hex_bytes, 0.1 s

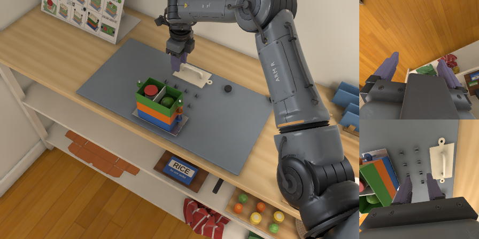R 18 802 792, 0 100 0, 50 0 87, 36. L -17 962 -24, 0 100 0, -32 0 95, 94. Base. Camera 1794, 2 82 57, 100 -2 0

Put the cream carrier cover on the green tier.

7DE9028558008008009DF800800800800800800000800800800
